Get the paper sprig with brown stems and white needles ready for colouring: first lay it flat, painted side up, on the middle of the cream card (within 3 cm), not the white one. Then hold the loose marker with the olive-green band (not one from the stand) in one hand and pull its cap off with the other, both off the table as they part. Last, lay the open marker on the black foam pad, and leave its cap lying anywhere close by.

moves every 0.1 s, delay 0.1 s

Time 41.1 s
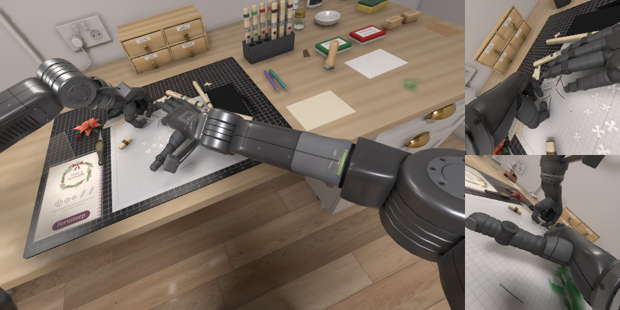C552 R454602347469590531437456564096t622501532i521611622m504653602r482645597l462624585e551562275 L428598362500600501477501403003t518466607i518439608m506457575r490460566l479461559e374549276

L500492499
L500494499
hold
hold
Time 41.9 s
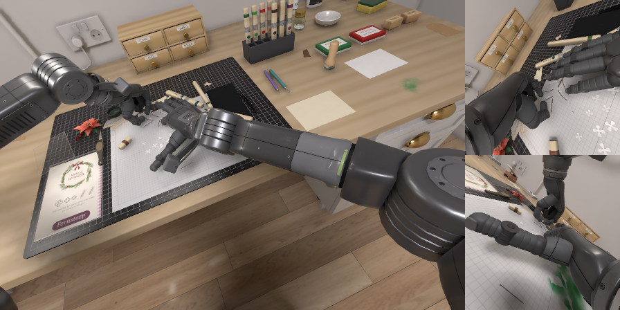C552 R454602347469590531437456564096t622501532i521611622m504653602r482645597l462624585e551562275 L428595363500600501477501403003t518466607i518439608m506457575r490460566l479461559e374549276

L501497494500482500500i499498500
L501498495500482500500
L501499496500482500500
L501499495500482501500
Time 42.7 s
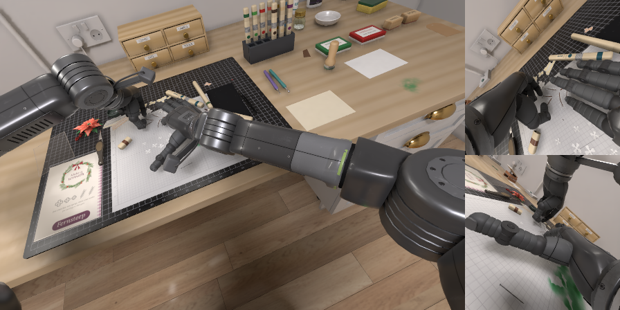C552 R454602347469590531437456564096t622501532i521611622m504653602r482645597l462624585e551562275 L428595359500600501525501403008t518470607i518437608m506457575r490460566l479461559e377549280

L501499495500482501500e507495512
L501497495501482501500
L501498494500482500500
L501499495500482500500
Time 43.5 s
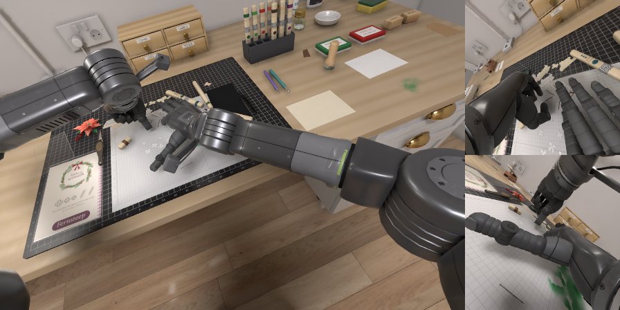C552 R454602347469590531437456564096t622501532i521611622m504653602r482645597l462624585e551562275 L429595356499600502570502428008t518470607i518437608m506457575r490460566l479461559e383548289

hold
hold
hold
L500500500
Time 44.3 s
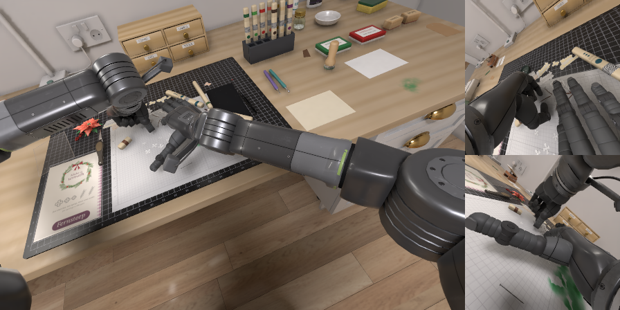C552 R454602347469590531437456564096t622501532i521611622m504653602r482645597l462624585e551562275 L429598356499600501572502431008t518470607i518437608m506457575r490460566l479461559e384548290

hold
L500499499
hold
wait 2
Lt500495500i501505500
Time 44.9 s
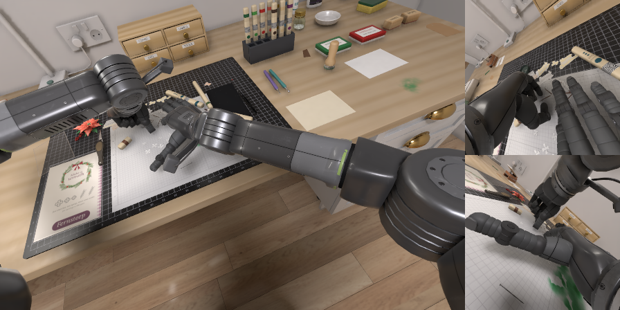C552 R454602347469590531437456564096t622501532i521611622m504653602r482645597l462624585e551562275 L429598356499600501572502431008t518470607i518437608m506457575r490460566l479461559e384548290

L500498499
Li501505500
Li500505500
Lt500499500i500505500
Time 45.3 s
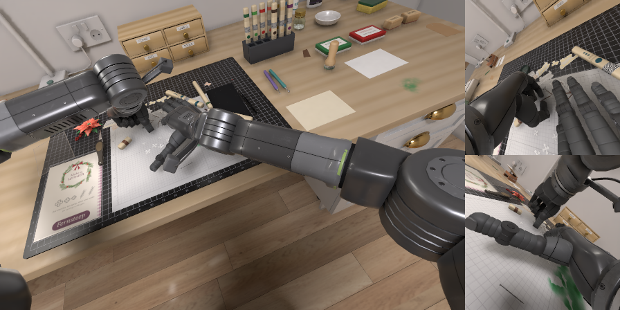C552 R454602347469590531437456564096t622501532i521611622m504653602r482645597l462624585e551562275 L429598356499600501572502431001t518465607i519442608m506457575r490460566l479461559e384548290

Lt500498500i501505500
Lt500500499i500502499m500500499r500500499
Lt500498498i500503498m500500497r500500498l500499498
Li500503498r500500497
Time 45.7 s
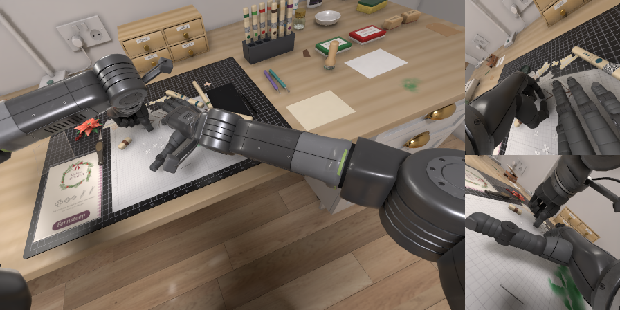C552 R454602347469590531437456564096t622501532i521611622m504653602r482645597l462624585e551562275 L429598356499600501572502431000t517465607i519445608m506457574r490460566l479461559e384548290

Ri500497502 Lm500500497r500500497
Ri500496502 Lm500500498l501500498
Ri500499501 Lm500500498r500499498
Lt500499500i500501500
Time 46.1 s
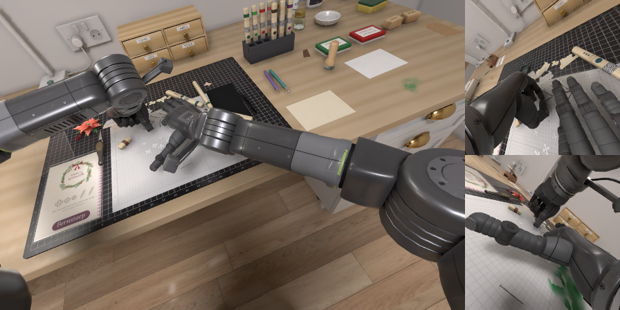C552 R454602347469590532437456564096t622501532i521609623m504653602r482645597l462624585e551562275 L429598356499600501572502431000t518463605i519448607m507457570r490460563l479460557e384548290

Ri501500500
Ri501501500 Li500501500
Lt500499500
Ri501501499 Li500501500
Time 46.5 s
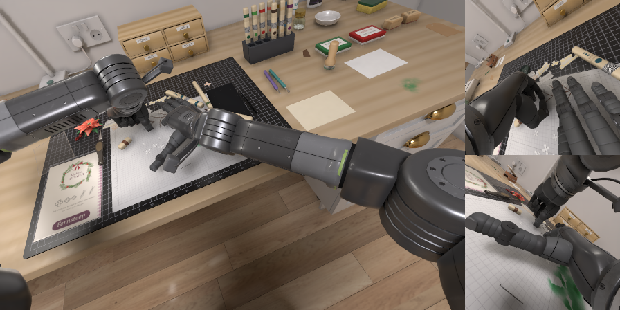C552 R454602347469590532437456564096t622501532i522610622m504653602r482645597l462624585e551562275 L429598356499600501572502431000t518463606i519449607m507457569r490459562l479461556e384548290

hold
Lt500499500
Ri499499501 Li500501500
Ri499497502
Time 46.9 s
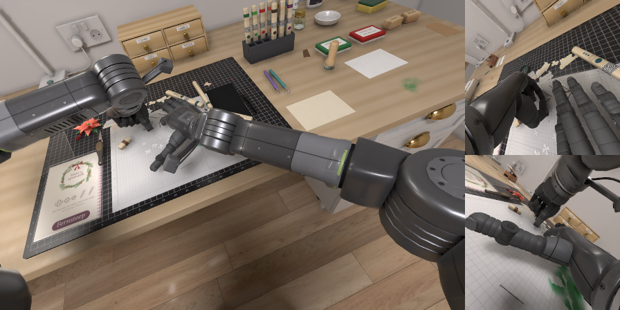C552 R454602347469590531437456564096t622501532i522611622m504653602r482645597l462624585e551562275 L429598356499600501572502431000t518462606i519449607m507457569r490459562l479461556e384548290

Ri499499501 Li500502499
Lt500498499
Ri500499500
hold
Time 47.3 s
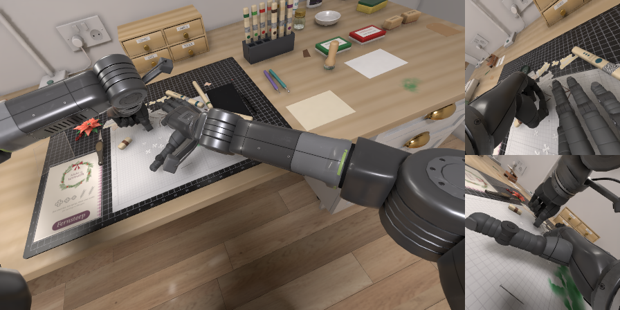C552 R454602347469590531437456564096t622501532i522610622m504653602r482645597l462624585e551562275 L429598356499600501572502431000t518462606i519449607m507457569r490459562l479461556e384548290

Lt500499500
Ri500503499
Ri500507497
Ri500508496
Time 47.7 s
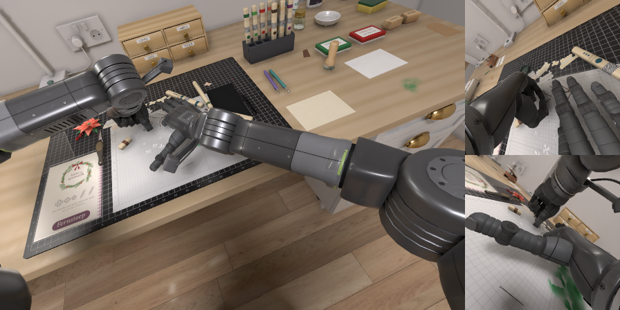C552 R454602347469590532437456564096t622501532i522610623m504653602r482645597l462624585e551562275 L429598356499600501572502431000t517462606i519449607m507457569r490459562l479461556e384548290

Ri500503499
Ri500498501 L500498499
Ri500496502
L500497499i500500499
L501496499t500503500i499494500m500500502r500500502l500500502
R501498499 L502494497500497500500t500507501i498489501m500501503r500501503
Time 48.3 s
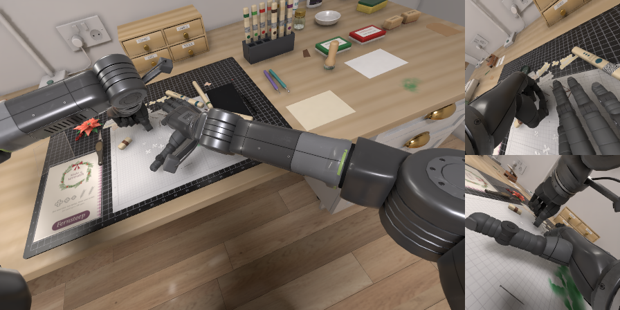C552 R454602347469590531437456564096t622501532i521611622m504653602r482645597l462624585e551562275 L429598356499600501572502431000t517462606i519449607m507457569r490459562l479461556e384548290

R501496499 L505494493500492500500t500508502i498489501m500501503r500501503l500501502
R502496499 L506495492500489500500t500506501m500500502r500500502l500500502
R503497499 L504497494500488501500t500502500m500499502r500500502l500500502
R504498499 L501498498500491501500i500499500
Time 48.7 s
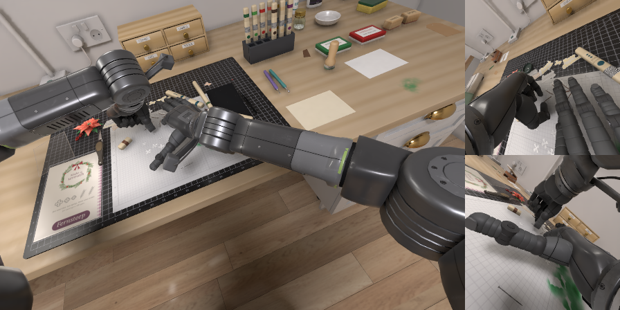C552 R454601347469590531437456564096t622501532i521610622m504653602r482645597l462624585e551561275 L430596354499600501578501438007t517469607i518438608m507458573r490460565l479461558e386548292

R502499498
hold
hold
hold
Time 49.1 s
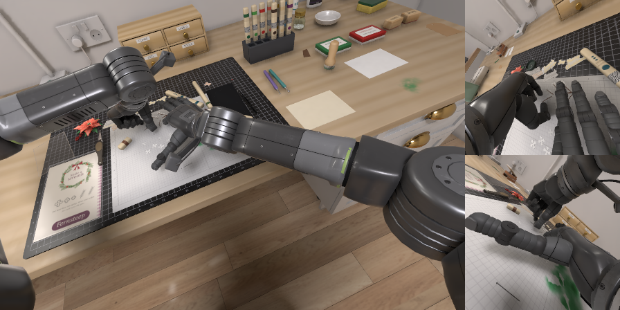C552 R455601347469590531437456564096t622501532i521610622m504653602r482645597l462624585e552561275 L430596354498600501583502444008t517469607i518437608m507457574r490460566l479461560e387548294

hold
R500500498 L500501499
L500503499
R500500498 L500503499
L500501499
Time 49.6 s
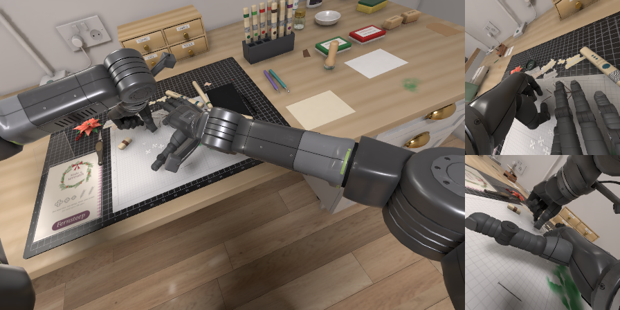C552 R455602347469590531437456564096t622501532i521610622m504653602r482645597l462624585e552561275 L430597354498600501583502444008t517469607i518437608m507457574r490460566l479461560e387548294

L500500499
R500499499
L501499499
hold
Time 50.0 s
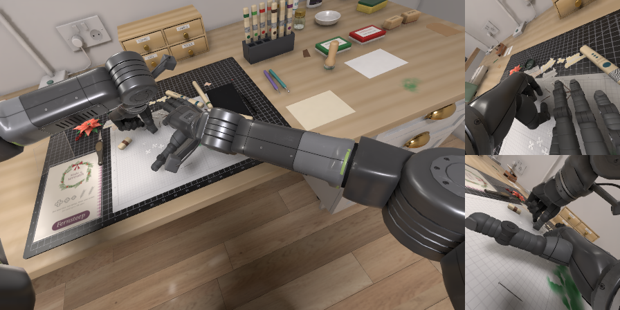C552 R455602347469590531437456564096t622501532i521610622m504653602r482645597l462624585e552561275 L430598354498600501583502444008t517469607i518437608m507457574r490460566l479461560e387549294

hold
hold
hold
hold
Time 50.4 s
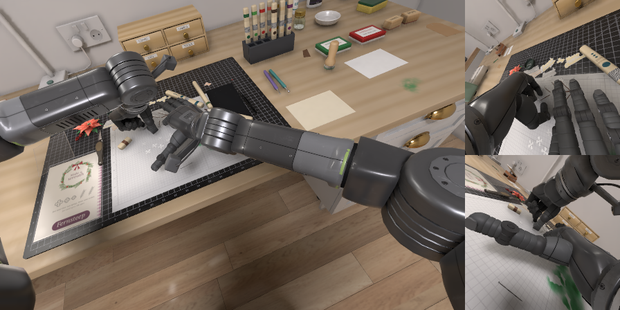C552 R455602347469590531437456564096t622501532i521610622m504653602r482645597l462624585e552562275 L430598354498600501583502444008t517469607i518436608m507457574r490460566l479461560e387549294

hold
hold
hold
hold
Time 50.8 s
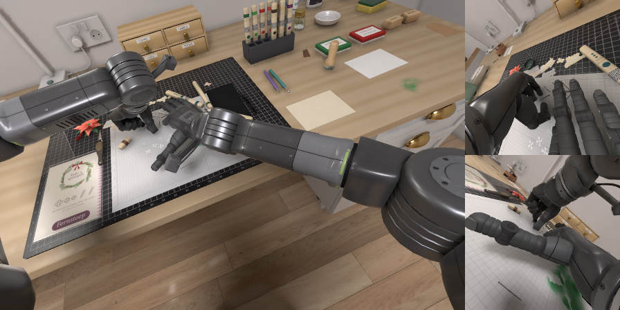C552 R455602347469590531437456564096t622501532i521610622m504653602r482645597l462624585e552562275 L430598354498600501583502444008t517469607i518436608m507457574r490460566l479461560e387549294

hold
hold
R500499498
hold
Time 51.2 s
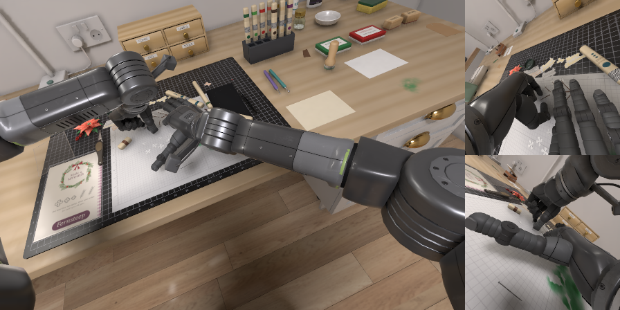C552 R455602347469590531437456564096t622501532i521610622m504653602r482645597l462624585e552562275 L430598354498600501583502444008t517469607i518436608m507457574r490460566l479461560e387549294

hold
hold
hold
hold
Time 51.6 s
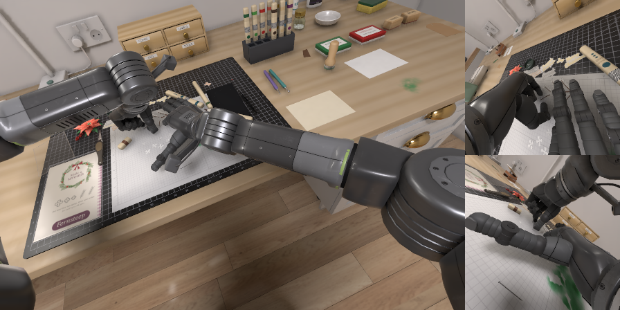C552 R455602347469590531437456564096t622501532i521611622m504653602r482645597l462624585e552562275 L430598354498600501583502444008t517469607i518436608m507457574r490460566l479461560e387549294

hold
hold
hold
hold
hold
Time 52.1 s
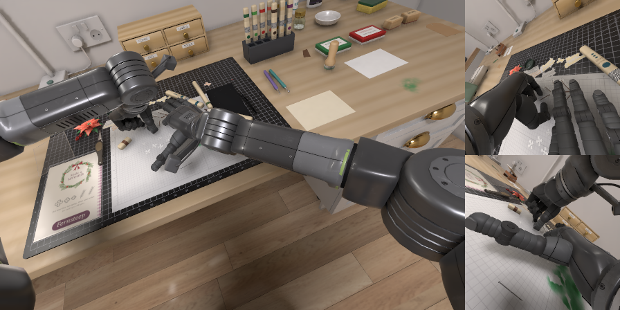C552 R455602347469590531437456564096t622501532i521611622m504653602r482645597l462624585e552562275 L430598354498600501583502444008t517469607i518436608m507457574r490460566l479461560e387549294

hold
hold
hold
hold
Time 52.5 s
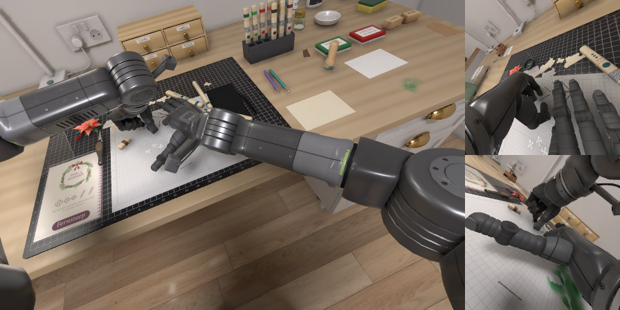C552 R455602347469590531437456564096t622501532i521611622m504653602r482645597l462624585e552562275 L430598354498600501583502444008t517469607i518436608m507457574r490460566l479461560e387549294

hold
hold
hold
hold
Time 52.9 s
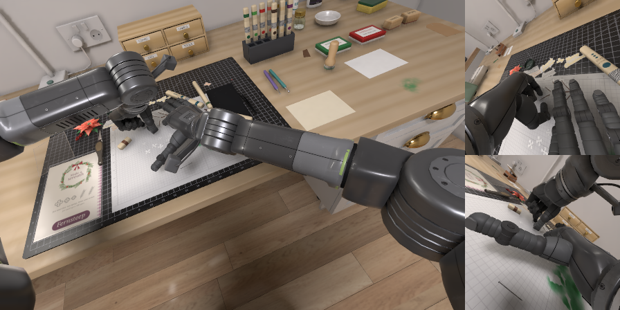C552 R455602347469590531437456564096t622501532i521611622m504653602r482645597l462624585e552562275 L430598354498600501583502444008t517469607i518436608m507457574r490460566l479461560e387549294

hold
hold
hold
hold
hold
